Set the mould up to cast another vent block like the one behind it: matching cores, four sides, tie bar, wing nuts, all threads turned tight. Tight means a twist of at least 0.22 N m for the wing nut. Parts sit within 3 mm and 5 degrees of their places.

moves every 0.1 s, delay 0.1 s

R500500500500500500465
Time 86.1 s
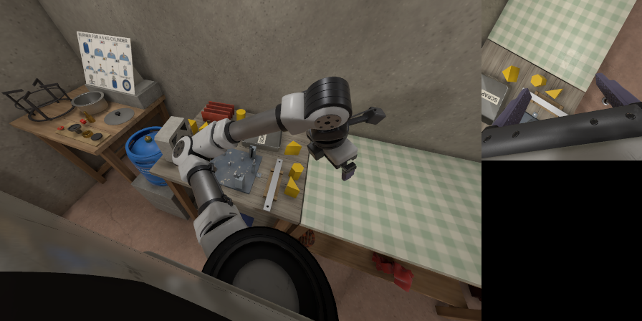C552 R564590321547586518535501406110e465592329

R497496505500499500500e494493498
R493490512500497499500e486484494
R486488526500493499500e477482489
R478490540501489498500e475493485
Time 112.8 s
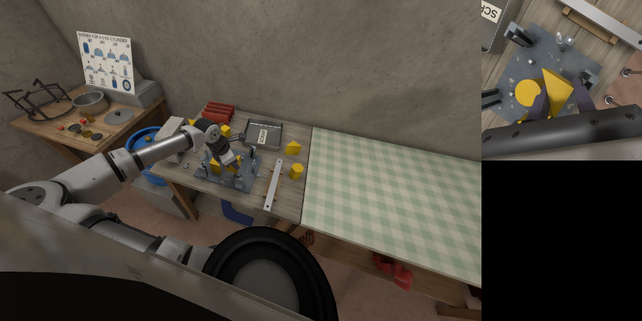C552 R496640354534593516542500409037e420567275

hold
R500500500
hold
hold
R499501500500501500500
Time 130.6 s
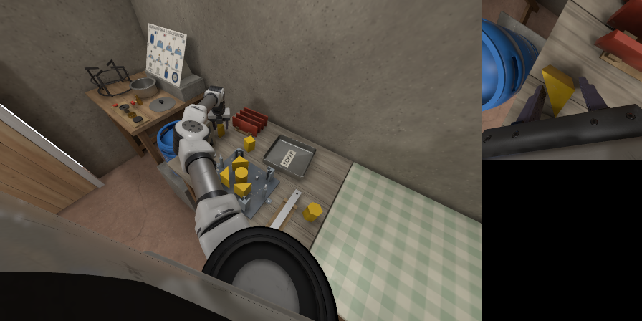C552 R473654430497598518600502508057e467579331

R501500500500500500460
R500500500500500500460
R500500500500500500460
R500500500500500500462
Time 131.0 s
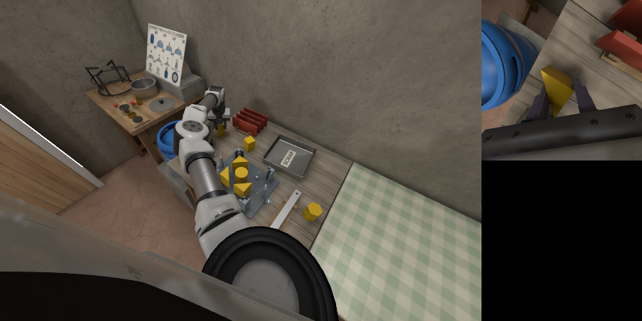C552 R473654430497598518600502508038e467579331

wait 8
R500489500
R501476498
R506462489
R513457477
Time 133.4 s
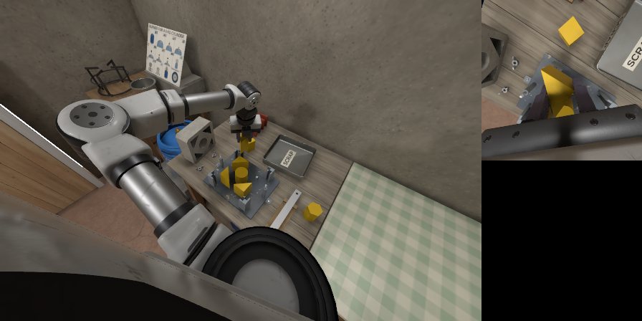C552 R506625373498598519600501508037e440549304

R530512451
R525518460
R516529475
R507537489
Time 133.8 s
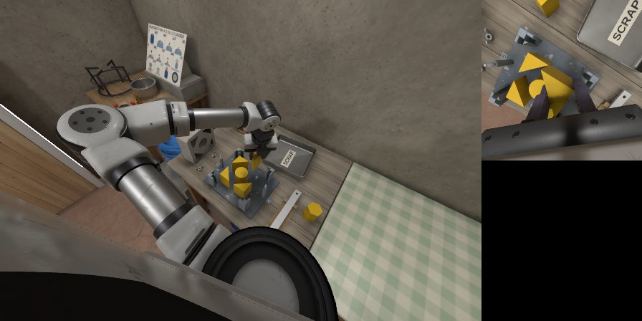C552 R518629353498598518600501508037e439551305

R502536498
R501528500500500499500
R500515500
R500506500
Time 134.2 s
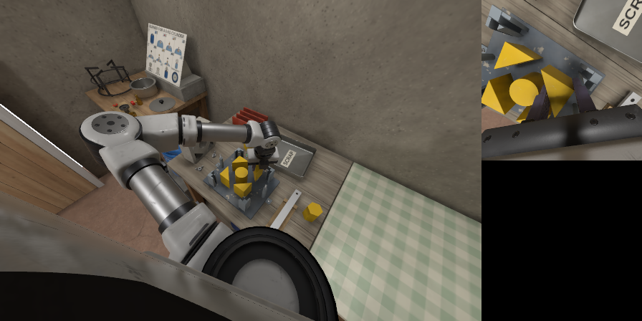C552 R520643350499598518600500508037e440558308

hold
hold
hold
R500500500
R500501499500500501500
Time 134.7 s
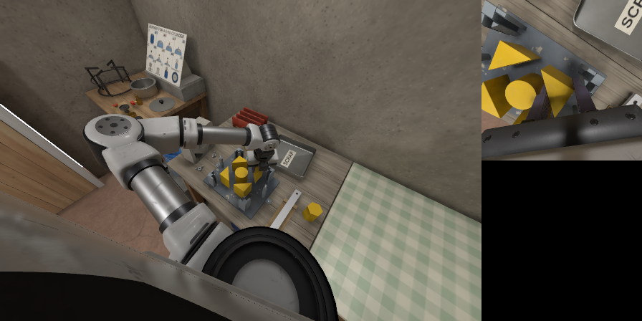C552 R520644350499598518600500508037e440559308

R500504499
R500507499
R500509500
R500509500
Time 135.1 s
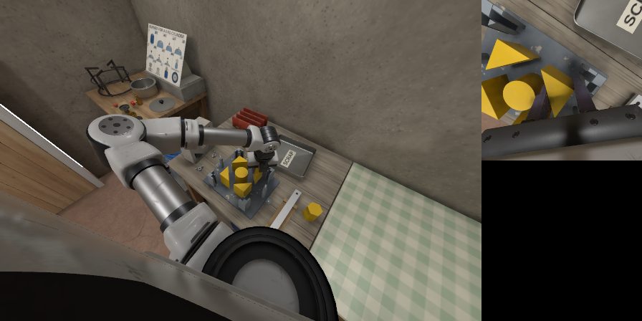C552 R520646350498598518600500508037e441560309

R500509500
R500509500
R500508500
R500506500
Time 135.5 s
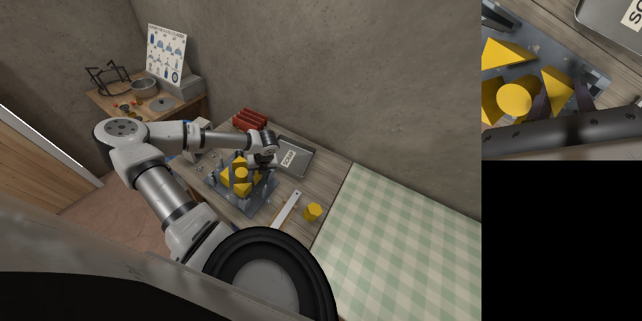C552 R520650350498598518600500508037e441562310

hold
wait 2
R500500500500499500510
R500500500500499500506
R500500500500500500500
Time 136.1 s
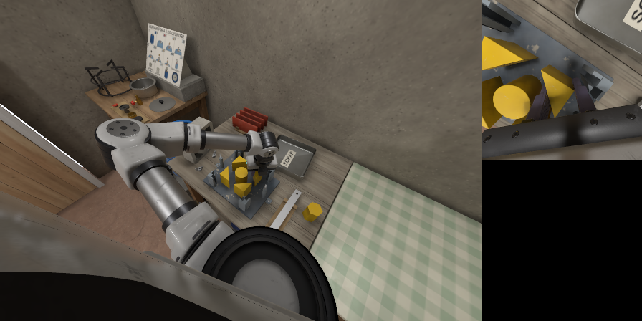C552 R520651350498598518600500509037e441563310

hold
hold
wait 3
R500491500
R500481500500500500482
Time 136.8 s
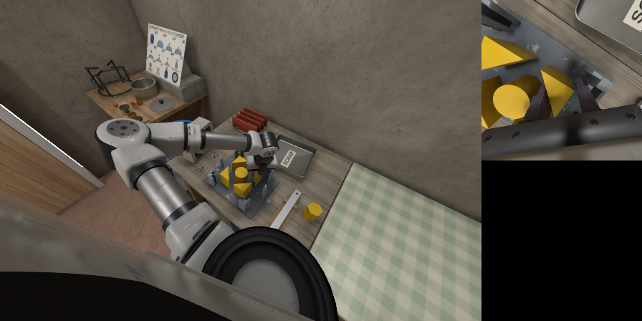C552 R520651350498598518600500509043e441563310

R499471502501499500500
R499469507502498500500
R498472522504493501500
R497477539508489501500
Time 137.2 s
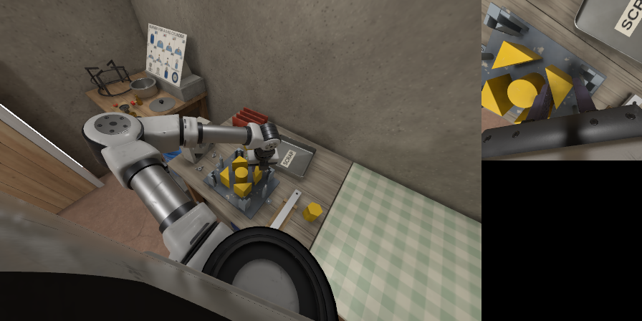C552 R520642351498598519600500510037e440557308

R496483551510485502500
R495487556512483503500
R494490558512482504500
R493493559513482505500
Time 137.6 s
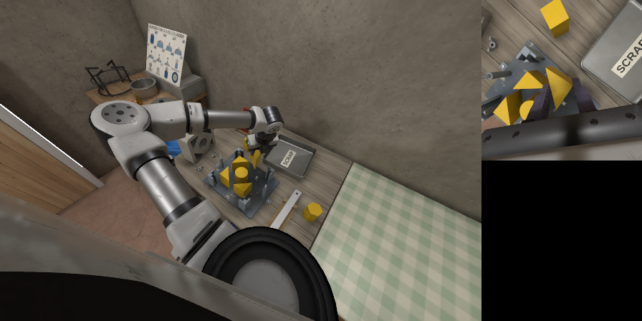C552 R519635367492596528597500525037e446554313

R493496559512482505500
R493498559512483506500
R492500559511483507500
R491502558511483508500
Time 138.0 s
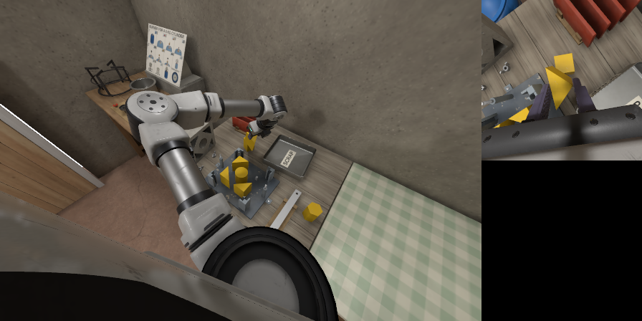C552 R516632393475588541586500551037e457555322

R491504557510482508500
R490506556510483509500
R490510554509484509500
R489513548508486508500
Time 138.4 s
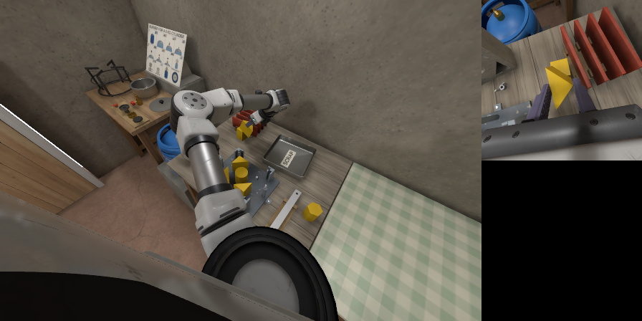C552 R512633417456578544571501571037e474561332

R490515536505490506500
R493515523504495503500
R496511511502498501500
hold
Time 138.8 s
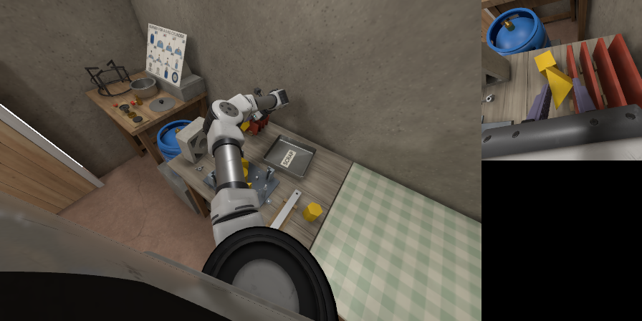C552 R508638432443570542559500581037e489570338

R500500501
hold
hold
hold
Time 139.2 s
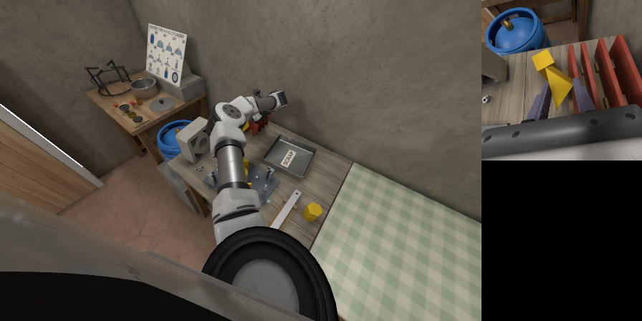C552 R508639433442570542559500581037e490572338

hold
hold
hold
hold
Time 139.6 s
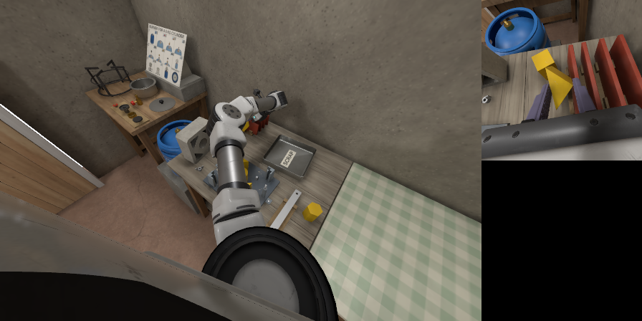C552 R508639433442570542559500581037e490572338

hold
hold
hold
hold
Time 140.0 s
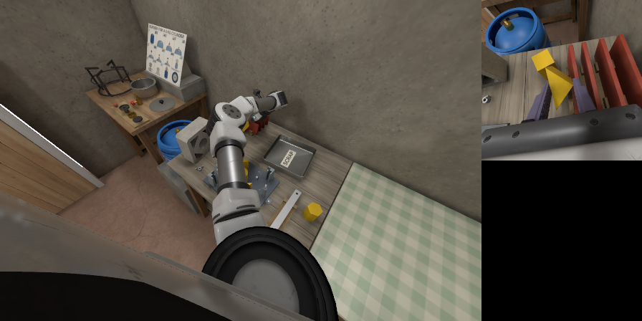C552 R508639433442570542559500581037e490572338

R500500496
R500500491
R498499488499500498500
R498499487497500496500
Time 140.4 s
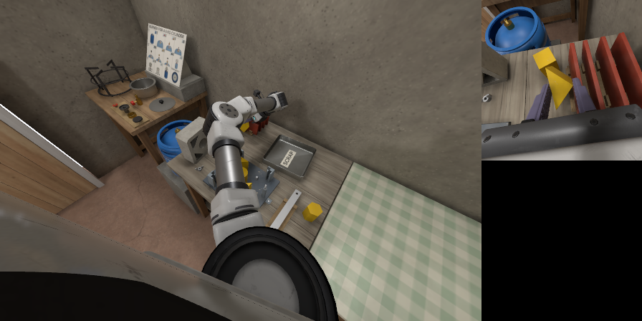C552 R508639430443570542559500581037e488571338

R497500488494500493500
R497502490493500490500
R496503492492500489500
R496504492492500489500
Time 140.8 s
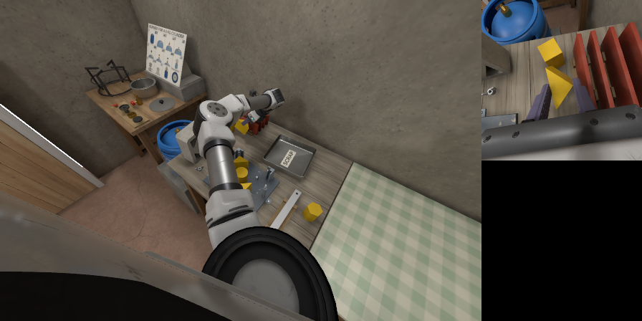C552 R507640426451579536559500581037e482569336

R496505493492500489500
R496506494493500489500
R496507493493500489500
R495508493493500489500
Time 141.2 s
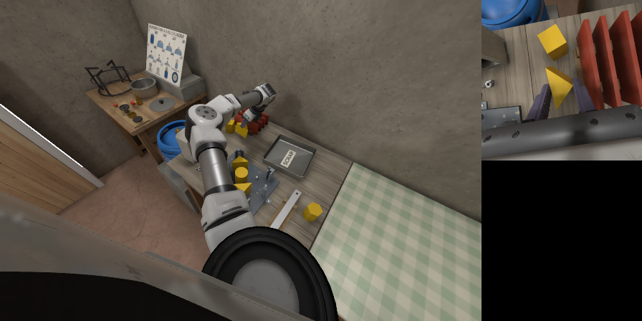C552 R505642423464589527559499581037e476570335

R496509491492500489500
R496510489493500490500
R497507487495500493500
R497505486497500496500
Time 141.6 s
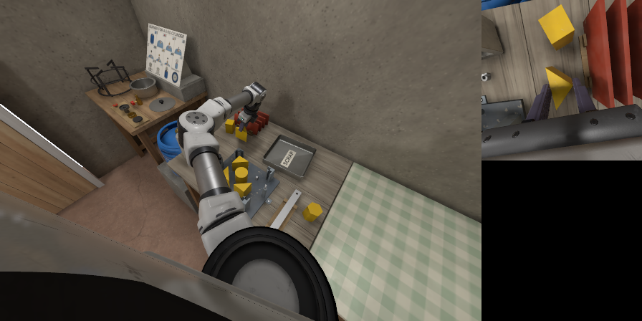C552 R504645420476595518559499581037e471573333

R499503490
hold
hold
hold
R501501500
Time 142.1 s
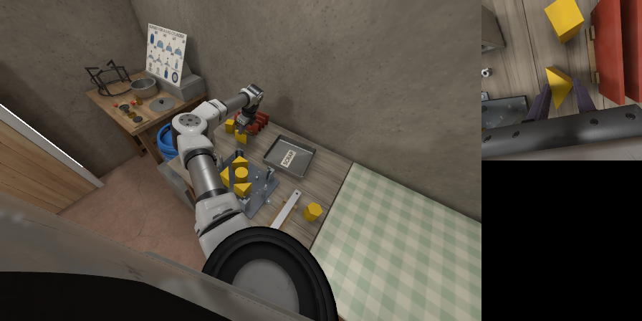C552 R503647416479597516559499581037e467574331

R501503500
R501504500
R500503501
R500501500500500501500
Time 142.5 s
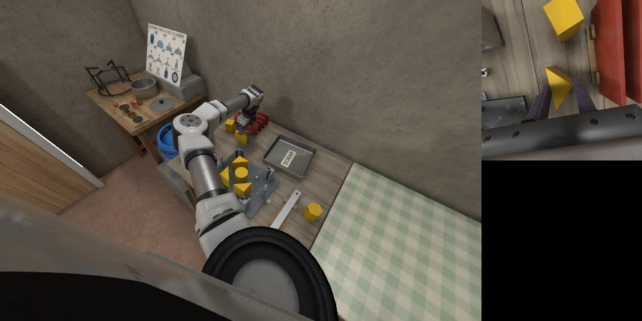C552 R503648416479597516559499581037e467575331

R500501500500500501520
hold
hold
hold
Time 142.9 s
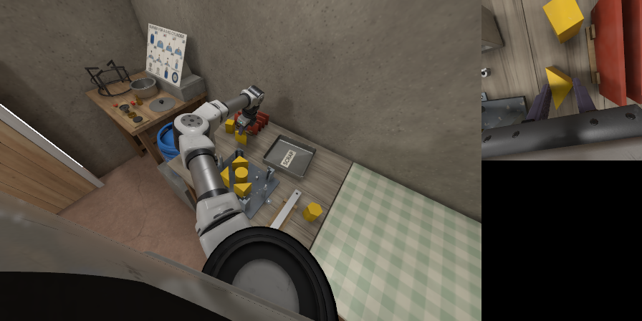C552 R503648416478596516559500581042e468575332

hold
hold
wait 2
R500498499503500504500
R501498499505500507500
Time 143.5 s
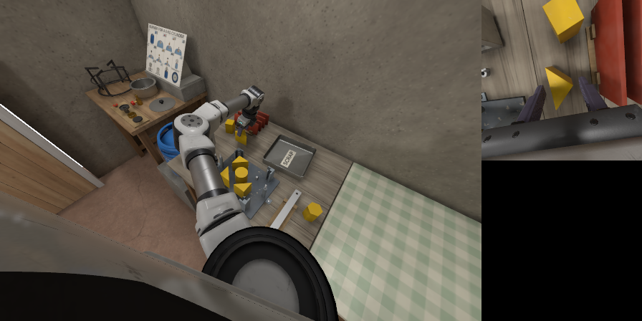C552 R503649416478596516559500581057e468575331

R501504499505500508500
R499511501504499506500
R498516501
R497515502
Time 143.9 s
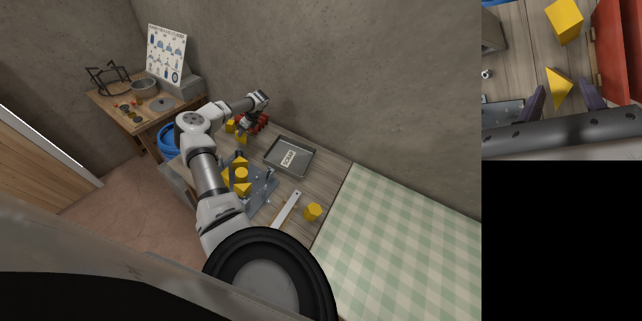C552 R503650416470593522558500581057e469574332

R498510501
hold
hold
R500499500500500500460
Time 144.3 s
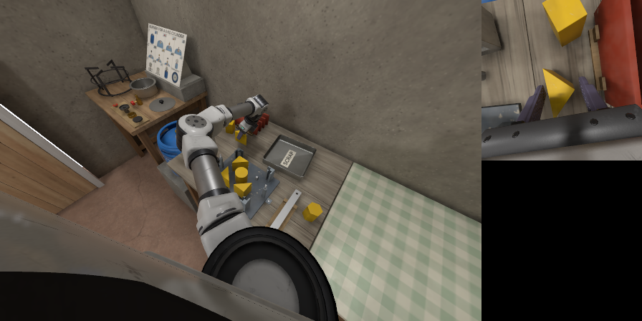C552 R503654416469592522558500581057e469576332

R500500500500500500460
R500500500500500500460
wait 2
R500500500500500500460
R500500500500500500490
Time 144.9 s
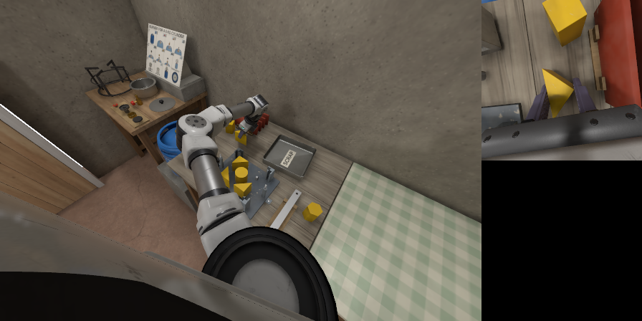C552 R503654416469592522558500581038e469576332

R500500500500500500490
R500500500500500500490
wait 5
R501489500
R501477498500501500500
R502462490500504500500
R504457479500508500500
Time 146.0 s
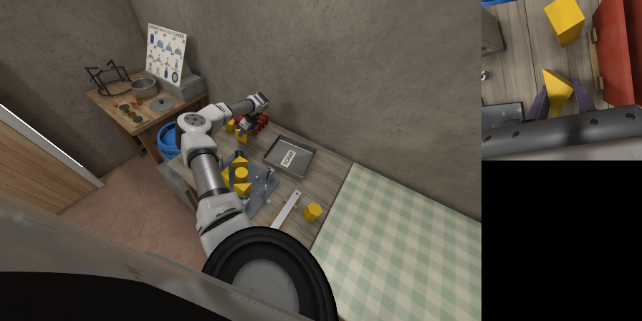C552 R503650416469592523558500581037e469573332

R508457468500512500500
R511463459500516501500
R512471452499518501500
R513477449499519500500
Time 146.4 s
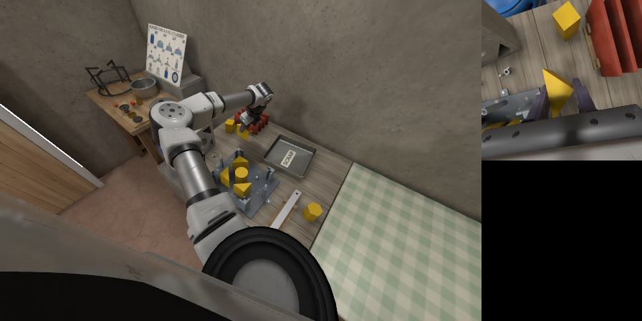C552 R506634405473592528570500571037e459562325

R513484447499520500500
R514487447499520500500
R515492446499521500500
R515496446499521500500
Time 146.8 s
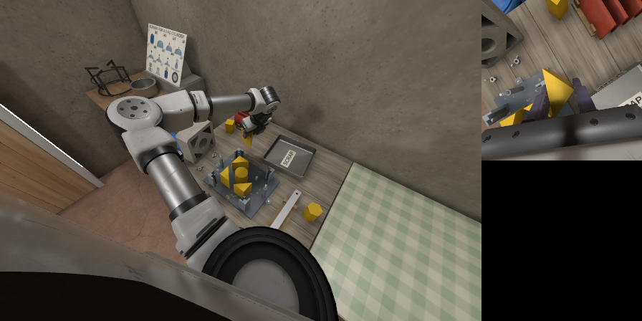C552 R511626384481592534587500550037e448553315

R515500445500521500500
R515504446500520500500
R513511451499518500500
R512519460499516500500
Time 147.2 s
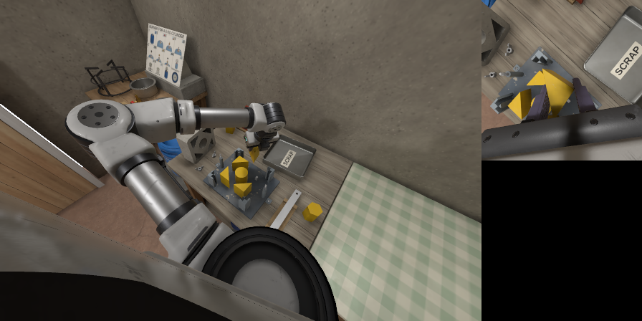C552 R517625362491592538597500523037e441551306

R508530476499510499500
R504538489
R501537498
R500529500500500500500
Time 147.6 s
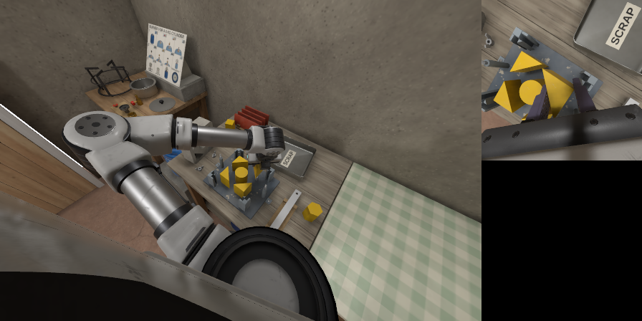C552 R520636351497593538600500508037e438556305

R500515501
R500505500
hold
hold
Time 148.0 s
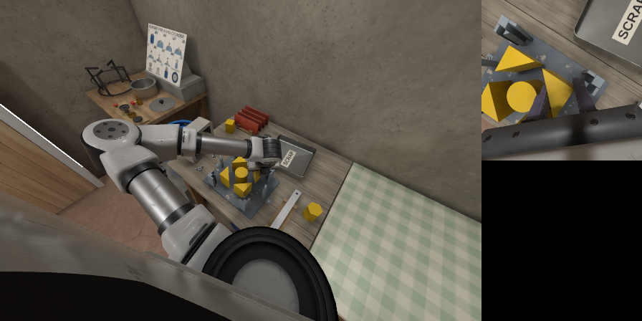C552 R520644351497593538600500508037e438561307

R500500500
R500502500
R500505500
R500507500
R500508500
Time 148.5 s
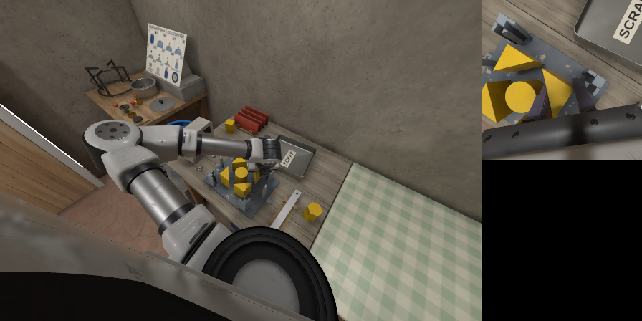C552 R520645351497593538600500508037e438561307

R500509500
R500510500
R500510500
R500508500
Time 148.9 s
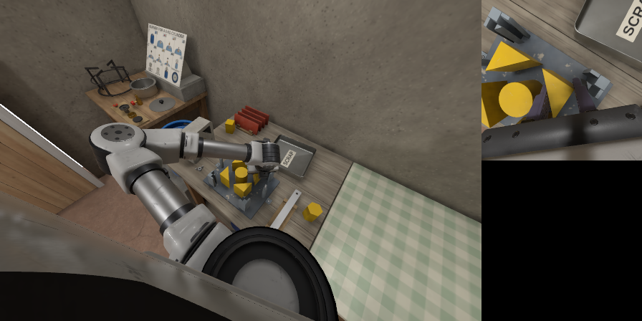C552 R520649351497593538600500508037e439564308

R500505500
R500502500
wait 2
R500501500500499500510
R500501500500499500506
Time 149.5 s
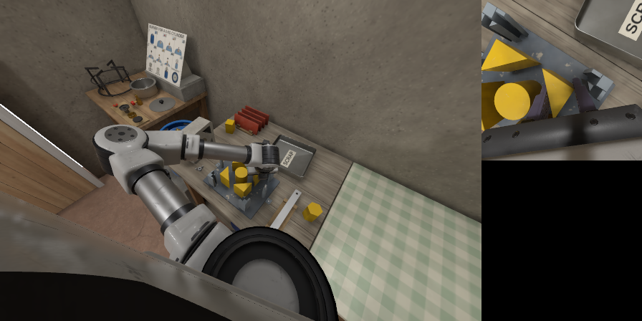C552 R520651351497593538600500508037e439565309

R500501500500500500500
hold
hold
hold
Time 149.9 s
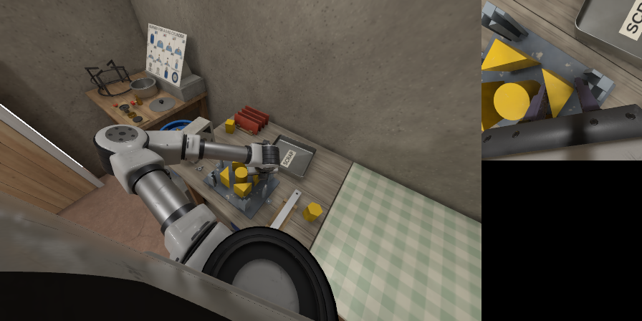C552 R520651351497593537600500508043e439566309

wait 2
R500491500
R500481500
R499471502
R497469506500501500519
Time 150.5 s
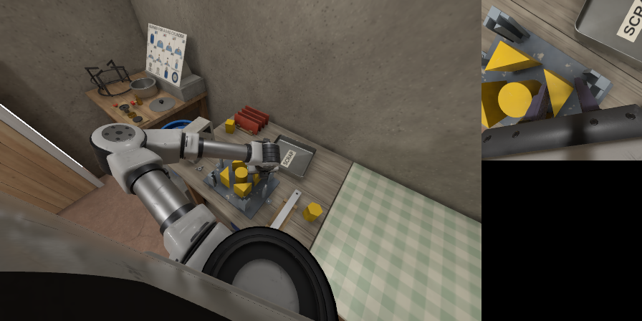C552 R520648351497593538600500508043e439563308

R490472521501503501500
R483478538502506500500
R477484551503507500500
R475488557504508500500
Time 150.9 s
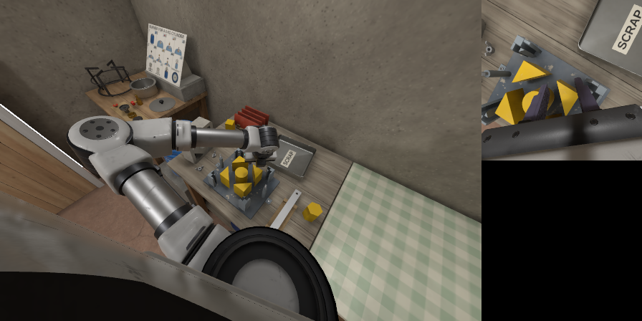C552 R517637359498592539600501504043e437557304

R474492559504508500500e498502498
R474495560504508500500
R474498560504508500500
R474500560504509499500
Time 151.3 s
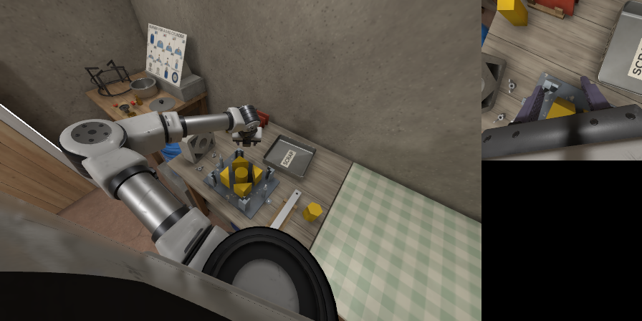C552 R506633382502590543600501493062e435558303

R474502560504509499500
R475504559505508499500
R476507559505508500500
R477510559504508500500
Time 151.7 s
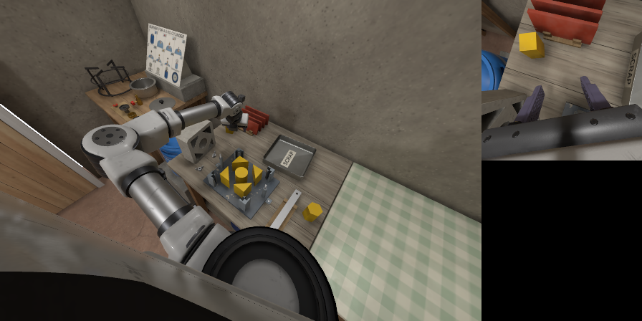C552 R496634407509588547598500481062e438565307

R478513557504508500500
R481517551503507499500
R488519538502505499500
R494518524502502500500
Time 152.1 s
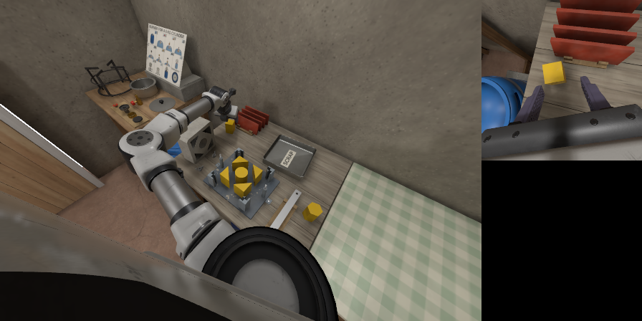C552 R487638429514586550596501471062e445575316

R499512511
R500506503501500500500
hold
R500500500
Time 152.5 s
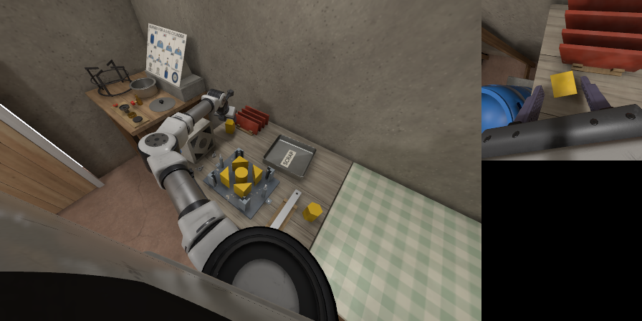C552 R485643436515585551595501469062e449580320

hold
R501504501
R503512503500500501500
R503519505
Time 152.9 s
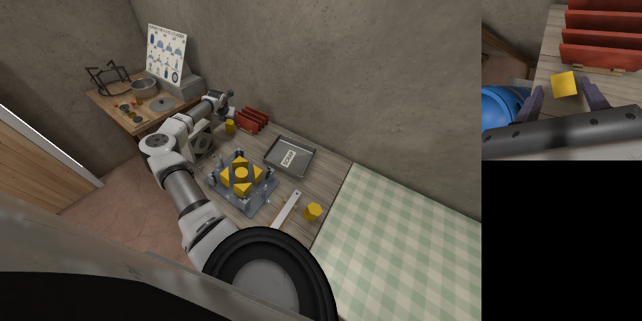C552 R485644436516585551595501469062e449581320

R503522506
R502521505
R501517504
R501512503
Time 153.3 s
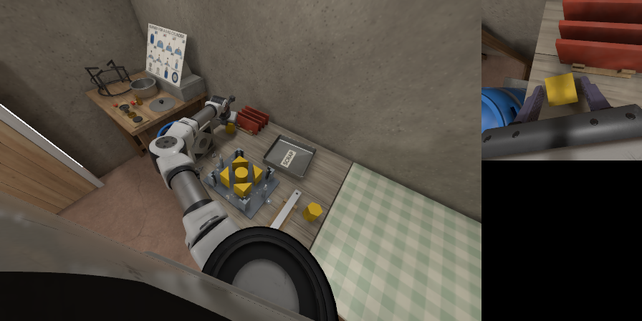C552 R487653438515585551595502469062e453585322

hold
hold
hold
R499500500499500500460
R500500500499500500460
